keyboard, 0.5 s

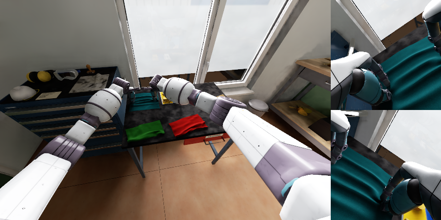R -95 605 750, 0 100 1, -17 -1 99, 0, tips 21 48 154, 30 68 155, 5 63 155. L -276 605 718, 0 100 -1, 17 -1 -99, 3, tips 21 -49 154, 30 -82 154, 5 -62 155. Base. Head -10 45. Camera 1427, 0 71 71, 100 0 0

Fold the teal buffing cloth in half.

R> d1 thumb 4 28 -11 index -1 -19 -8 middle 1 -10 -4 L> f1 x3 thumb 2 -26 -11 index -1 17 -5 middle 1 8 -5
